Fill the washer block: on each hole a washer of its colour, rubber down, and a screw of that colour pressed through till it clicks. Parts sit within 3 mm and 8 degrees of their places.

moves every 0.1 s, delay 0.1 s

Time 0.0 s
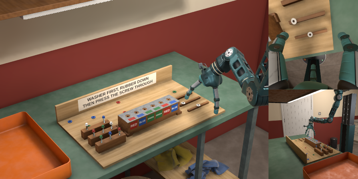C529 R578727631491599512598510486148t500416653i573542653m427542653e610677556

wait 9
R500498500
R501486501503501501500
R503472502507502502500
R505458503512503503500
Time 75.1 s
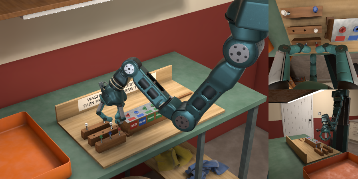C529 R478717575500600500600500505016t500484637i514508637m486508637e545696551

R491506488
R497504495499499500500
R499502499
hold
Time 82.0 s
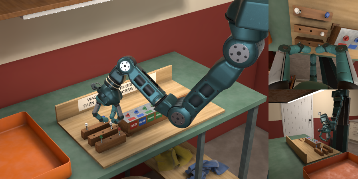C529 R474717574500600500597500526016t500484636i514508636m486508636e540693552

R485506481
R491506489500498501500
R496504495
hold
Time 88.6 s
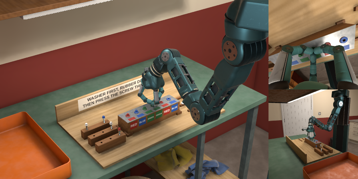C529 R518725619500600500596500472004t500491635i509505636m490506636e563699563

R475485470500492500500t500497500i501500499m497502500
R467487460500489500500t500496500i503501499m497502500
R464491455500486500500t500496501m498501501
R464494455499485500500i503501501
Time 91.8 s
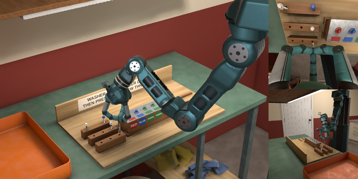C529 R484715578500600500599500513004t500489636i509505637m491505637e547697552

R530481534500510499500t500506496i492495494m508495494
R533487537499512499500i491495493m509495493
R535493539500513500500
R535497539500514500500t500507495i490494492m510494492
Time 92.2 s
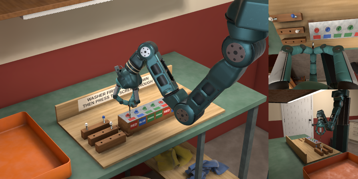C529 R496706590500600500600500499004t500489636i509505637m491505637e548695560

R535500539500514499500
R535501539500513499500t500508494i489493491m511493491
R535502539501512500500
R534503538501512500500t500509493i488492489m512492489
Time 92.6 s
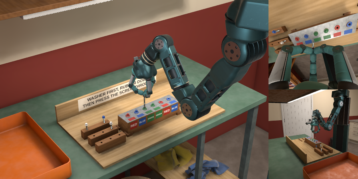C529 R511705607500600499598500479004t500489636i509505637m491505637e556695566

R531504534500510499500
R526503528500507499500t500510492i487492488m513492488
R518503520501504500500t500511492i486491488m514491488
R511502514501502500500i485491487m515491487
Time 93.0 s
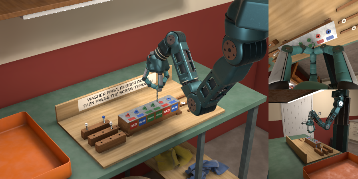C529 R524707621500600499594500465004t500490636i509505636m491505636e562694572

R506501506
R502500502t500512490i484490485m516490485
hold
Rt500513490i483490484m517490484
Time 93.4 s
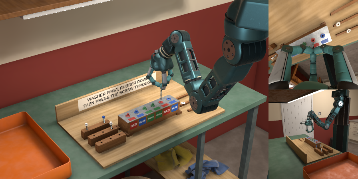C529 R528707625500600500593500464004t500490636i509505637m491505637e564694573

hold
Rt500514489i482489483m518489483
R500501500t500514488i482489482m518489482
R500505501t500515487i481488481m519488481
R500509502
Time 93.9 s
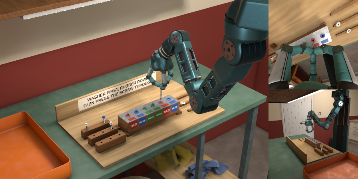C529 R528708625500600500593500464004t500490636i509505637m491505637e563694573

R500510501
R500513500
R500519499
R500523499
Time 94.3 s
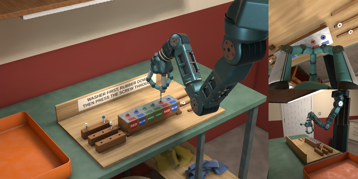C529 R528712625500600500593500464004t500490636i509505637m491505637e564695571

R500523499
R500521499
R500517499
R500514500
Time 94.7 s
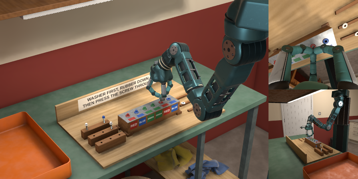C529 R528721625500600500593500464004t500490636i509505637m491505637e566698566

R500512500
R500511500
R501515500
R500516500
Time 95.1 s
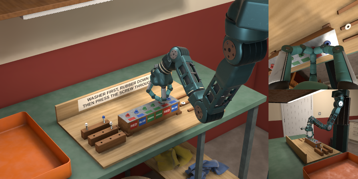C529 R528725625499600501593501464004t500490636i509505636m491505636e567698565

R500515500
hold
Rt500515490
hold
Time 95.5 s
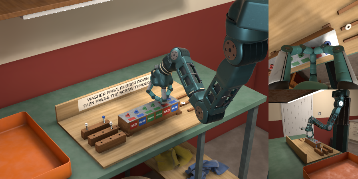C529 R528725625499600502593502464004t500489635i509505635m491505635e567699564

R500511500
R500504500
R500500500t500508495i489494492m511494492
R500500500t500500499i499500500m501500500
R496494498t500499499i501500499m499500499
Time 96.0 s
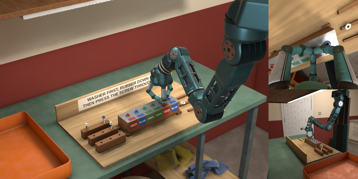C529 R528725625500600500593500464004t500489636i509505636m491505636e567699565

R488486494t500498499i502501499m498501499
R475481489500498500500t500497500i502501500
R460482483500497500500t500496501i504502501m496502501
R451487478500496500500i504502501m496502501
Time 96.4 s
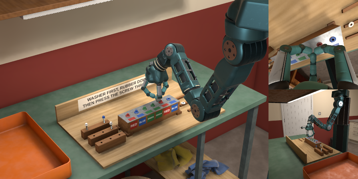C529 R520719622500600500594500465008t500487635i510506635m489506635e564697566

R447492476500495500500t500498501
R447496476500495500500t500498501i502501500
R446497476500495500500
R447500476500495501500
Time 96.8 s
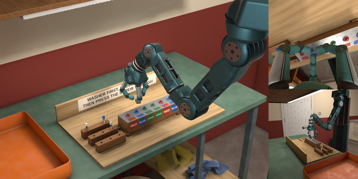C529 R498716612501600500596499472016t500484636i514508636m486508636e553694565

R447502476500495501500
R450504477500496501500
R454504479500497500500
R464506484500498500500
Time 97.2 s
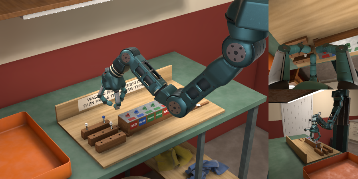C529 R476717603501600500598499478016t500483636i514508636m486508636e541690563

R476506490500499501500
R487505494500499501500
hold
hold
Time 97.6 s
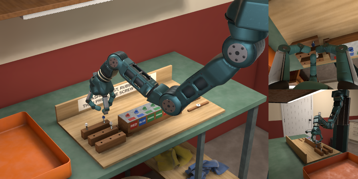C529 R466719598501600500598499480016t500483636i514508636m486508636e535686561

hold
hold
R500510500
R500519500
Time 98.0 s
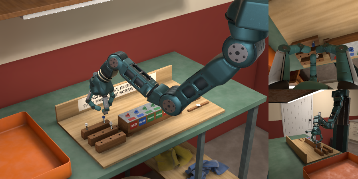C529 R466719599500600500598500480016t500483636i514508636m486508636e535686561

R501519500
R501513500t500503500i498499500m502499500
R500508500t500505500i496498500m504498500
Rt500505500
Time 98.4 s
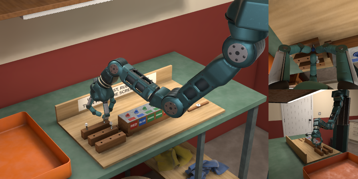C529 R467726599501600500598499480015t500484636i514508636m486508636e536688560

R500501500t500505500i496498500m504498500
Rt500504500i496498500m504498500
Rt500502500i496498500m502499500
Rt500503497i496497496m504498496
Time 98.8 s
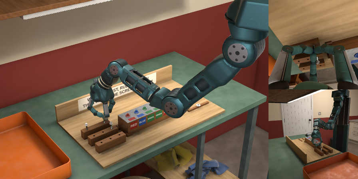C529 R467727599500600500598500480006t500490637i510506637m490506637e537688560

R500499500
R500489500i496498496m505497496
R500476500
R502468501t500503498i495497496m506497496
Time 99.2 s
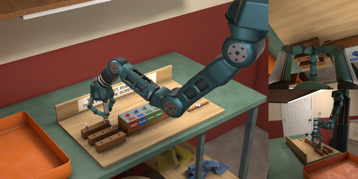C529 R467724599500600500598500480005t500490636i509505636m490506636e536688560

R507466504500501500500t500504497i494497496m506496495
R519469510500502500500t500505497i493496495m507496495
R531474516500503500500m508496495
R541482519499503500500t500506496i492495494m508495494
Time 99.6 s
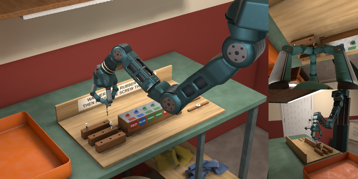C529 R472710601500600501598500478004t500490636i509505636m491505636e535686563

R545488522499504500500m509495493
R547493523500505499500t500507495i491495493m510494493
R548495523500505499500i490494492m510494492
R548498522500504499500t500508494m511494491
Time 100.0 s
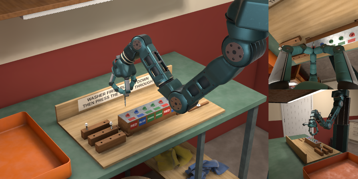C529 R491706610500600500596501472004t500490636i509505636m491505636e543689568

R548499523500505499500i489493491m512493491
R547501523500505499500
R547502523500505500500t500509493i487493490m513493489
R547503523500504500500
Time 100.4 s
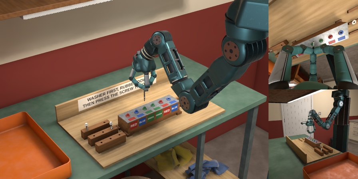C529 R509705618500600500594500466004t500490636i509505636m491505636e554691571

R546503523500504499500t500510492i486492488m514492488
R541503520500503499500
R535503517500502500500t500511491i485491487m515491486
R525503512500502500500
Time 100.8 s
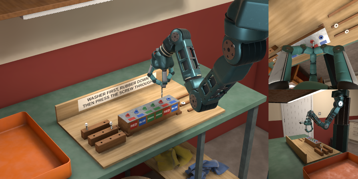C529 R530707628500600500592500461004t500490636i509505636m491505636e563693575

R516502508t500512490i484491485m516491485
R508501504
Rt500513489i483490484m517490483
hold
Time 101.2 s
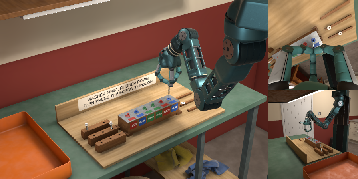C529 R537707631500600500591500459004t500490636i509505636m491505636e568693576

Rt500514489i482490483m519489483
Rt500514488i481489482m519489482
R499503500
R499507500
R500510500
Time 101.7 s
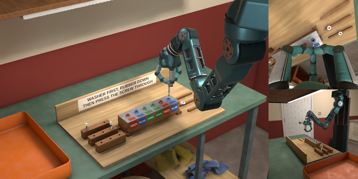C529 R537708631500600500591500459004t500490636i509505636m491505636e568693576

R500512500
R501516500
R500521500
R501523500
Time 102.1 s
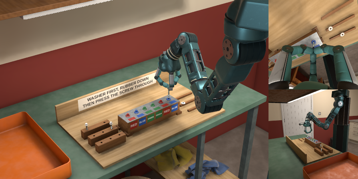C529 R536713631500600500591500459004t500490636i509505636m491505636e568695573

R500523500
R500519500
R500516500
R501513500
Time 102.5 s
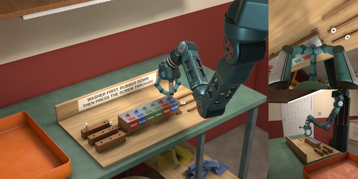C529 R537722631500600500591500459004t500490636i509505636m491505636e570697569

R501511500
R501512499
R500515500
R501515500
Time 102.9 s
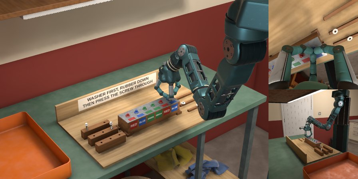C529 R536725631499600501591501460004t500490636i509505636m491505636e570698568

hold
hold
R500507500
R500501500t500511492i485491488m515491488
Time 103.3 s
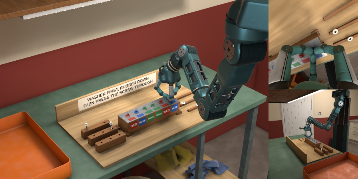C529 R536725631499600502591502460004t500490635i509505635m490505635e570698568

R500500500t500504497i494497496m506497496
R501498500t500499500i500500499m500500499
R502492500503502500500t500498500i501501500m499501500
R504485500507504501500t500497500i502501500m498501500
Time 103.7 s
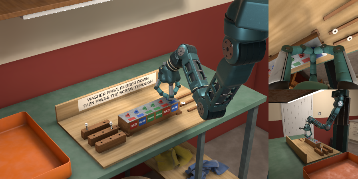C529 R537725631500600500591500459004t500490635i509505636m491505635e570698568

R508480501511507503500t500496500i504502500m496502500
R513478504515509504500i503502501m497501501
R516479504517510505500t500492501i507504501m493504501
R517482504517511505500t500488502i511506501m489506501
